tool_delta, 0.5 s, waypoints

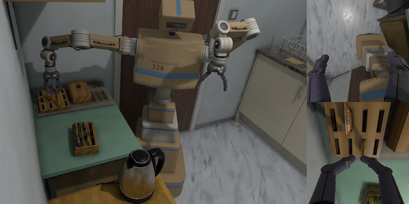R -522 820 1281, 2 100 -4, 91 0 41, 10, tips 0 -13 146, 0 13 147. L 366 599 1116, 0 100 0, -100 0 0, 126, tips 0 75 146, 0 -74 147. Base. Camera 937, 6 54 84, 99 -10 0

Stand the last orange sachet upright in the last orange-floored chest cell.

R577473497501493497499i500500500 L500500500 B500500500
